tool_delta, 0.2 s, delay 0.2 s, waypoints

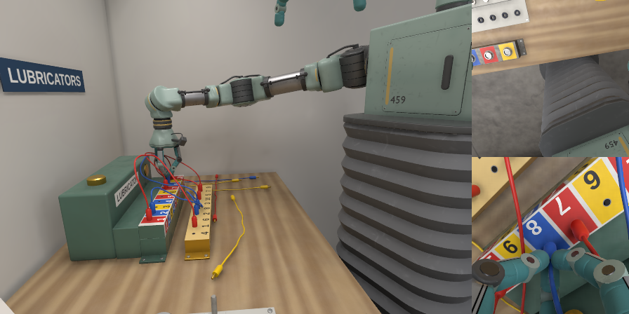R -241 256 877, 0 100 1, -92 0 -40, 3, tips 0 -10 146, 9 5 146, -7 4 147. L 120 -134 488, 0 100 0, -40 0 92, 142, tips 0 82 147, 71 -41 147, -71 -41 147. Base. Camera 384, -1 23 97, 100 3 0

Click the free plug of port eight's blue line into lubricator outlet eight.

R499498519499500500498t500506498i492496496m508496496 L500500500500500500500 B500500500
